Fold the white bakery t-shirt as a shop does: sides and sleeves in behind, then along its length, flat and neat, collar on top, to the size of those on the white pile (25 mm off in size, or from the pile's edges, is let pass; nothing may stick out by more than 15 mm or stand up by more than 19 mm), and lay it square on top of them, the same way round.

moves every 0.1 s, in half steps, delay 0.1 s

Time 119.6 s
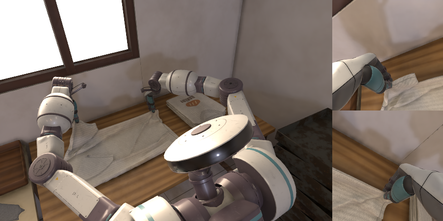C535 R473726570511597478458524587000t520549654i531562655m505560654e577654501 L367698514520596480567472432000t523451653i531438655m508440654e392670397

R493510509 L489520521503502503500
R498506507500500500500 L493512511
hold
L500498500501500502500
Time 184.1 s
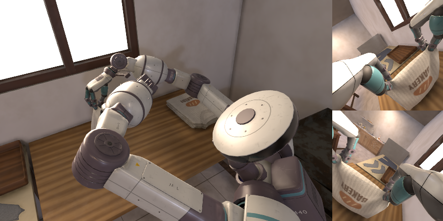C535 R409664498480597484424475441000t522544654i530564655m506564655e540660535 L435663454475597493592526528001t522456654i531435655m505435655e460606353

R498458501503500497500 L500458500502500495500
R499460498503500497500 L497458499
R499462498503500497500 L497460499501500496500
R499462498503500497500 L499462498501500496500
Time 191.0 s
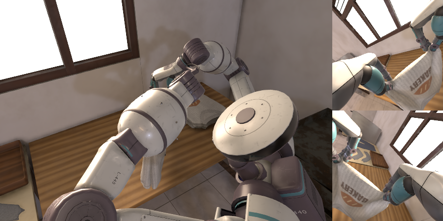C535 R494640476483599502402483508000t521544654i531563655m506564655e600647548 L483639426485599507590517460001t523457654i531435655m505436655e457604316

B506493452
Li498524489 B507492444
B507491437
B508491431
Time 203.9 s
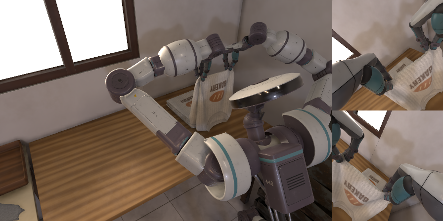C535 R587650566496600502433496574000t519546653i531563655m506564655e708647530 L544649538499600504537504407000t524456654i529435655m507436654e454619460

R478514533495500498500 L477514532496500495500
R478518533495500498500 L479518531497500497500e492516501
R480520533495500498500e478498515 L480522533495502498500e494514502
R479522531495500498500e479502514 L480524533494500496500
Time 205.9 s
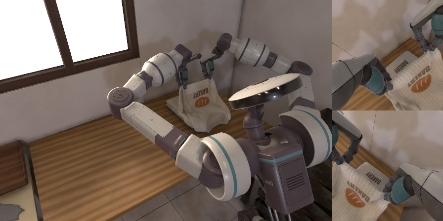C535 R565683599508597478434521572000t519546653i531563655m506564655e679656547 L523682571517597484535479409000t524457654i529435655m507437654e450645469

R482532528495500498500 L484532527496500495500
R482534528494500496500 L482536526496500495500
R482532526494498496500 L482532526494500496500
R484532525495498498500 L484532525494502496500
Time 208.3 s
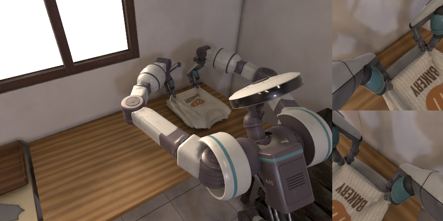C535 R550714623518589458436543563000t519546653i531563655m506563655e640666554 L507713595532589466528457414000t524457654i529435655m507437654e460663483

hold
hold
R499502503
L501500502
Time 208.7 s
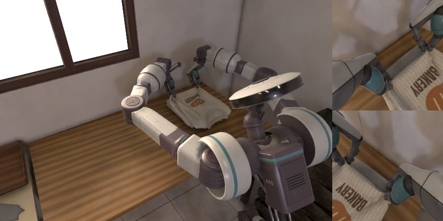C535 R550714624518589458436543564000t519546653i531563655m506563655e640666554 L507713595532589466528457414000t524457654i529435655m507437654e460663483

hold
hold
hold
R498502505498500501500 L498502505
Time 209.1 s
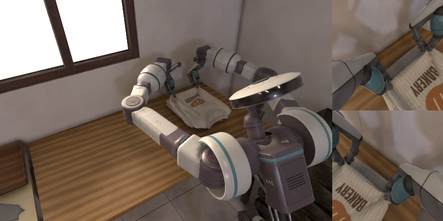C535 R550714624518589458436543564000t519546653i531563655m506563655e640666554 L507713596532589466528457414000t524457654i529435655m507437654e460663483

R495504510 L495504510497502499500
R495506515497500499500 L495506515
R495506517 L495508517
R494506517499500498500 L494508517
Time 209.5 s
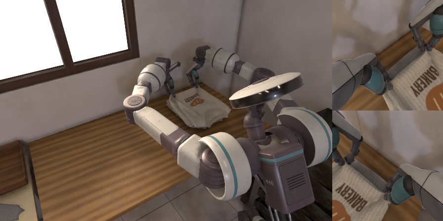C535 R549715626518588456436544563000t519546653i531563655m506563655e635666554 L506714598532588465527456414000t524457654i529435655m507437654e462664485

R494506517 L494508517497500499500
R494508517499500498500 L494508517
R494510517 L495510517
R494510517499498498500 L495508515499500498500
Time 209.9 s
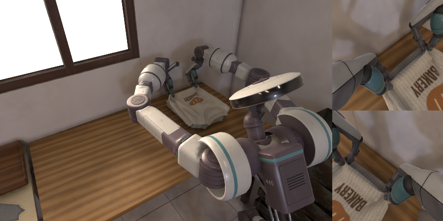C535 R547717630519587455437546562000t519546653i531563655m506563655e628666554 L505715602532587464527455415000t524457654i529436655m507437654e466665488

R493508515499498498500 L495508515e514498514
R493508511499500498500 L494508513497500499500
R495508510499500498500 L495508510
R497506510499500498500 L497506510
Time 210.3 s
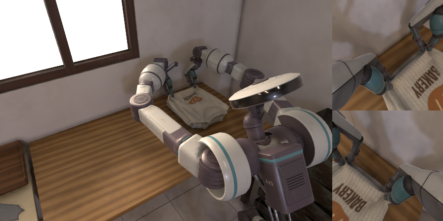C535 R546718633520587455437547561000t519546653i531563655m506563655e620666553 L504717605534586462527453416000t524457654i529436655m507437654e469665491

R496506506 L498506507500500500500
hold
hold
R501500502
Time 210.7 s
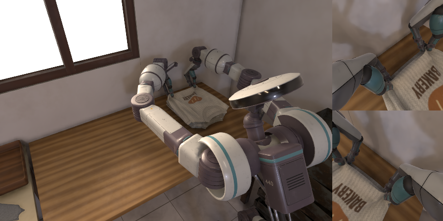C535 R546719633521586454437548561000t519546653i531563655m506563655e617666552 L504718606534586462527453416000t524457654i529435655m507437654e470666492

L498500501
hold
R498500501498500501500t506534485m501489494 Lt502464485m500510495
Rt504521491i498488494m500499497 Lt500477491i500512495m500501498
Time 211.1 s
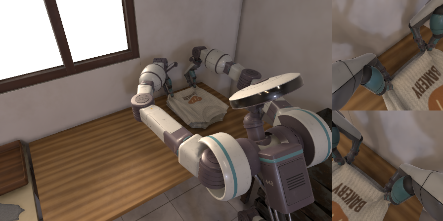C535 R546719634521586454437548561000t519546653i531563655m506563655e617666552 L504718606533586462527453416000t524457654i529435655m506437654e470666492

R498500501t502496499i499512500m500517501 Lt498501498i501489500m499483501
Rt502477500i500528499m500524500 Lt497518499i501477500m500476500
Rt502473501i500527500 Lt497523500i501473499m500479500
Rt501478500i500522499m500517499 Lt498523500i500478499m500482500
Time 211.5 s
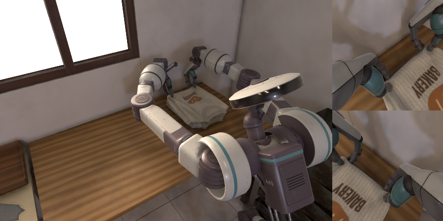C535 R546719634521586454437548561035t521530653i530586655m505585654e616666552 L503718606533586462527453416033t521469653i530416655m506416654e470666492

Rt500492500i500508500m500509500 Lt500509500i500490499m500491500
Rt500499500 Li500498500
Rt500501500i500499500 Lt501498500
hold
hold
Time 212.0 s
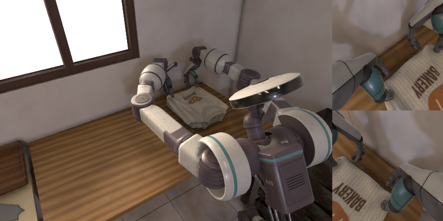C535 R546719634521586454437548561050t521522653i530593654m505593654e616666552 L504718606533586462527453416050t521477653i530407655m506407654e470666492

L499500503
R499500503
L499498503
R498498501
R499498503 L498498501
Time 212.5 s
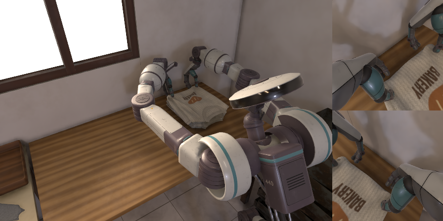C535 R546719634520586454437548561050t521523653i530593654m505593654e615666552 L503718606534586462527453416050t522477653i530407655m506407654e470666492

R499498503
L499500503
L499500503
R499498503 L501498502
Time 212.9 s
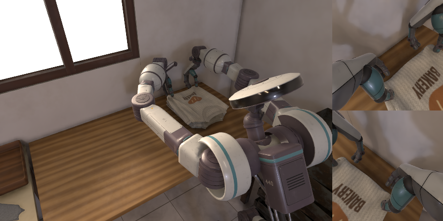C535 R545719634521586454437548561050t521523653i530593654m505593654e614666551 L503718607534586462527453416050t522477653i530407655m506407654e471666492

L499498503
R497498503 L497498503
R498498505503500501500 L497498503
R497496503 L497496503
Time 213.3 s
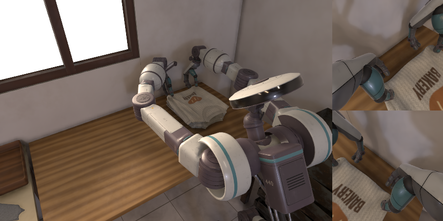C535 R545718635520586454437548561050t521523653i530593654m505593654e612665551 L503717607534586462527453416050t522477653i530407655m506407654e471665493

R499496504 L499496503503500501500
L499496503
R496498501 L497498503
hold
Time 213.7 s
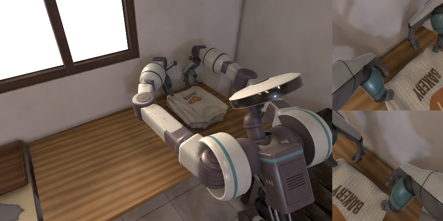C535 R545718636520587454437547561050t521523653i530593654m505593654e610665550 L502716608533587463527454415050t522477653i530407655m506407654e472665493

hold
hold
hold
hold
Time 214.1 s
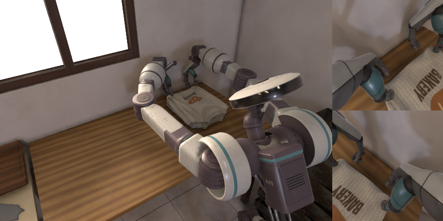C535 R544717636520587455437547562050t521523653i530593654m505593654e610664550 L502716608533587463527454415050t522477653i530407655m506407654e472665493

hold
hold
R501490497503500501500 L500492500
R501480497503498501500 L500482500501502502500
R504474499503498501500 L501474497503502503500
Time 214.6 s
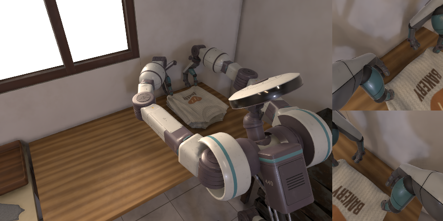C535 R545716636520587456436546562050t521523653i530593654m505593654e613664551 L502715608533587463527454415050t522477653i530407655m506407654e472664493

R501474497503498501500 L501472497503502503500
R503474497503498501500e523482504 L497474497503502501500
R506472498503498503500 L501472496503504501500e494482494
R509470497503498503500 L500472494503504501500e490478489
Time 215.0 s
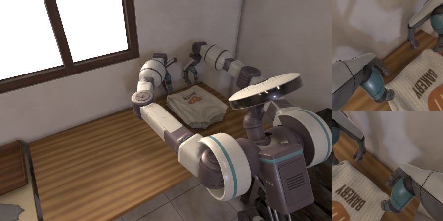C535 R545710635520589458435544562050t521523653i530593654m505593654e618661552 L502709607530589465526457413050t522477653i530407655m506407654e470661492

R510468492503498503500 L501466491503504503500e490480489
R512472491503498503500 L501472485e486490486
R512468491503496503500 L503468484503504501500e483486483
R519472487503496503500 L501472480503504503500e480488480
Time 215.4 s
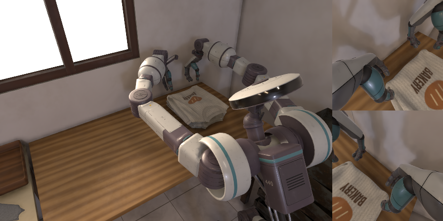C535 R548703634519590461432541561050t521523653i530593654m505593654e626659553 L502702605528590466524459412050t522477653i530407655m506407654e467658489

R520470484503498503500 L502470476505504502500e475484477
R525470482503498503500 L504472471505504502500
R529474479503496503500 L505474466503504503500
R532476478503496503500 L505476462503504503500
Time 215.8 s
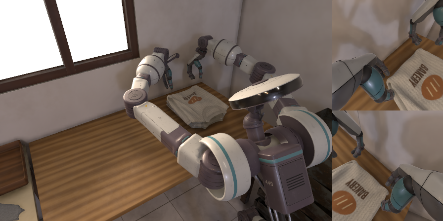C535 R553697630518592465430537561050t521523653i530593654m505593654e639657554 L503696598524592469522464410050t522477653i530407655m506407654e461655484

R537480474503496503500 L505478456503504501500
R540480470503496503500 L508482450503504501500
R543482467 L508482446503504503500
R548484463501498504500 L509486442503504503500e463492456
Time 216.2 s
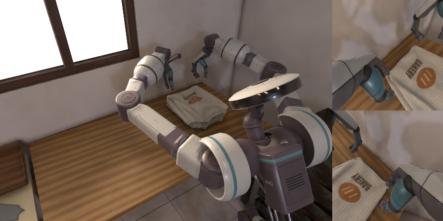C535 R561693624517593468428534560050t521523653i530593654m505593654e654657553 L504692588521593471521467408050t522477653i530407655m506407654e453653475

R551486460503496503500 L507486438503504501500e465488455
R555490459503496503500 L508490433503504501500e464492454
R556490456501498504500 L509490431503504501500e463498450
R560500455501498502500 L509500426501504502500e466502453
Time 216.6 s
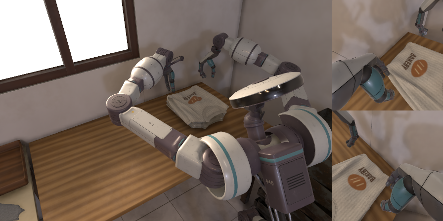C535 R573691614516595472426530560050t521523653i530593654m505593654e672659549 L506690573519595474519471406050t522477653i530407655m506407654e445652465

R558492455503496501500 L510494428503504501500e467498450
R559494453501496502500 L511496426503504501500e469498450
R561498452501498502500 L511498424501504502500
R560498455501498504500 L512496428501504502500
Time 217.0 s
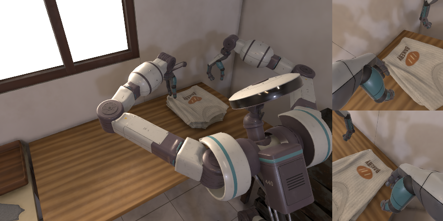C535 R584689606515596475424528559050t521523653i530593654m505593654e685660545 L508689559517596476517473405050t522477653i530407655m506407654e439652456

R558504455501498502500 L511502430501504502500
R555502459501498502500 L510502433e477500455
R551502460501498502500e558504466 L508502435500502500500e478494457
R550502461500498500500e555502465 L508502440501502502500
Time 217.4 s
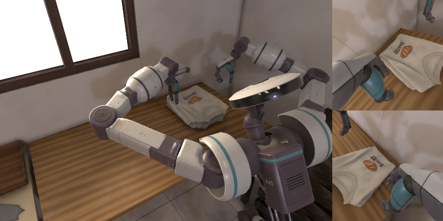C535 R597690596513596477423525558050t521523653i530593654m505593654e701662538 L511690544515596477515475404050t522477653i530407655m506407654e434652446

R543500465500498500500e546498468 L507500449501502502500
R525502480e525500482 L504502471500502500500
hold
hold
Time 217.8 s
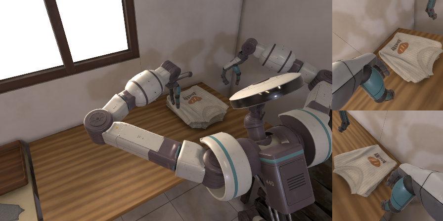C535 R604690590513597478422524558050t521523653i530593654m505593654e711662531 L512690535513597479514477404050t522477653i530407655m506407654e431652438

L499500503
hold
hold
R502498499 L501498497
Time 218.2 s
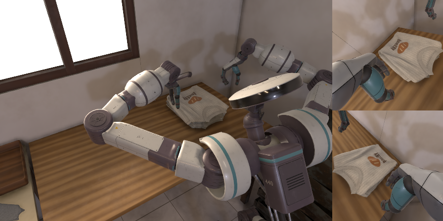C535 R604690590513597478422524558050t521523653i530593654m505593654e710662531 L512690535514597478514476404050t522477653i530407655m506407654e431652438

R502500499 L501498497
hold
hold
hold
Re503486497
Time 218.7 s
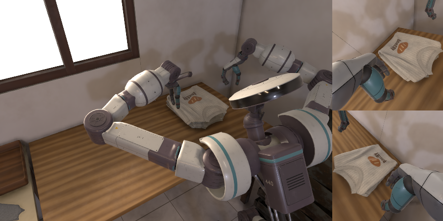C535 R604690590513597478422524558050t521523653i530593654m505593654e711662531 L512690535514597478514476404050t522477653i530407655m506407654e431652438

Re506474494
Re506468494
Re505468492 Le498502501
R500498500e507466489
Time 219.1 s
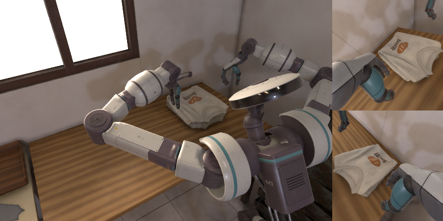C535 R604690590514596477422525557050t521523653i530593654m505593654e712656530 L512690535514597478514476404050t522477653i530407655m506407654e431652438

Re507464489
Re502470493
Re505468490
Re501464491
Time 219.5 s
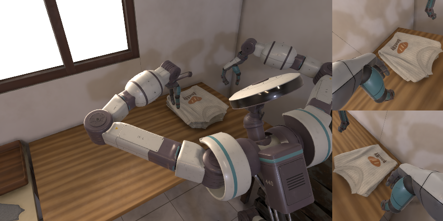C535 R604690590514596477422525557050t521523653i530593654m505593654e712648528 L512690535514597478514476404050t522477653i530407655m506407654e431652438

Re499464492
Re501470491
Re502480493
hold
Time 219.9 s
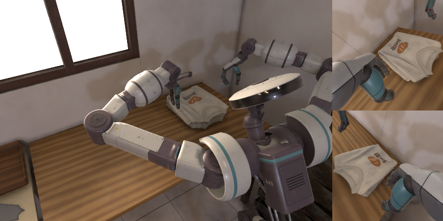C535 R604690590514596478422524558050t521523653i530593654m505593654e712642526 L512690535514597478514476404050t522477653i530407655m506407654e431652439

hold
hold
R483500487503502501500t500502500i500498500m500497500 L497502499502502499500t500498500i500503500m500502500
R466500472503502503500t500505500i500496500m500495500e499514504 L496504495504506499500t500496500i500505500m500504500
R457500463505504502500i500496500 L494504494506508498500m500504500
